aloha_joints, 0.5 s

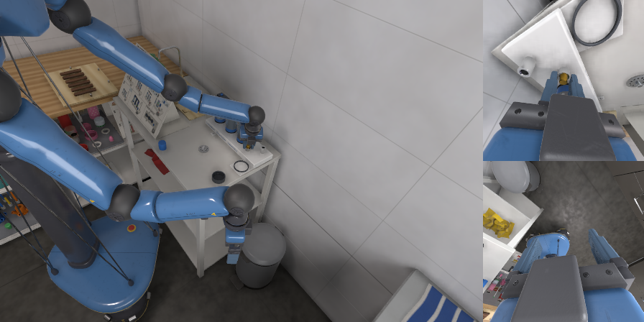R joints 9 30 85 0 -115 -9, 591 -300 157, 0 0 -100, 0 -100 0, 94. L joints -4 48 34 -16 -82 -84, 683 233 61, 1 28 -96, -100 1 -1, 25. Torso joints 731. Base. Camera 523 -698 931, 10 69 -72, 99 -4 11
[-0.074, 0.833, 0.590, -0.284, -1.439, -1.467, 0.27, 0.164, 0.527, 1.477, 0.000, -2.004, -0.164, 1.00, 0.731, 0.000, 0.000, 0.000]

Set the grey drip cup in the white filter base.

[-0.096, 0.755, 0.812, -0.232, -1.611, -1.372, 0.69, 0.164, 0.527, 1.477, 0.000, -2.004, -0.164, 1.00, 0.731, 0.000, 0.000, 0.000]
